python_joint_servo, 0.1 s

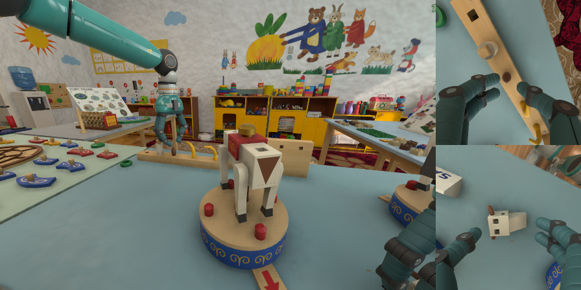R joints 111 60 -100 128 83 -66 -34, 372 -125 56, 0 0 -100, -59 80 0, 74, tips 0 -46 146, 12 45 147, -12 45 147. L joints 100 75 -89 76 -79 73 1, 575 390 81, 0 0 -100, 94 -35 0, 22, tips 0 20 145, 12 -19 146, -12 -19 147. Torso joints 414. Base. Head 25 19. Camera 185 39 240, 86 40 -33, 42 -91 0
right.servo_j([1.945, 1.044, -1.745, 2.233, 1.447, -1.157, -0.591])
right.gripper.move(0.074)
right.move_thumb(0.000, -0.046, 0.146)
right.move_index(0.012, 0.045, 0.147)
right.move_middle(-0.012, 0.045, 0.147)
left.servo_j([1.745, 1.302, -1.557, 1.322, -1.371, 1.278, 0.020])
left.gripper.move(0.022)
left.move_thumb(0.000, 0.020, 0.145)
left.move_index(0.012, -0.019, 0.146)
left.move_middle(-0.012, -0.019, 0.147)
torso.move(0.414)
base.move(0.000, 0.000, 0.000)
head.move(0.436, 0.336)

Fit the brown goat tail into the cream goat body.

right.servo_j([1.946, 1.044, -1.745, 2.233, 1.448, -1.158, -0.591])
right.move_thumb(0.000, -0.047, 0.146)
right.move_index(0.012, 0.046, 0.147)
right.move_middle(-0.012, 0.046, 0.147)
left.servo_j([1.744, 1.300, -1.558, 1.324, -1.374, 1.276, 0.023])
left.gripper.move(0.023)
left.move_middle(-0.012, -0.018, 0.146)
